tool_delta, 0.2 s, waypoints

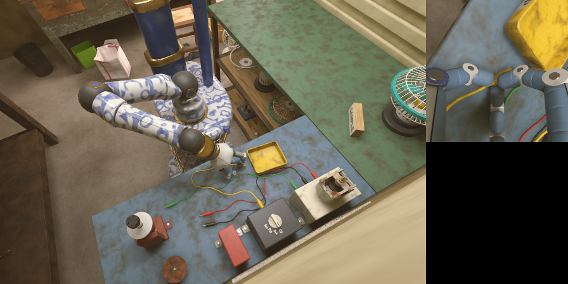R 40 768 347, 55 83 6, 52 -28 -81, 7, tips 0 -13 132, 8 5 130, -11 7 133. Base. Camera 775, -6 86 50, 100 7 0

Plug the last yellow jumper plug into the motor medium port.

R499500494500500500493t500503498i499499500m505496496 B500500500
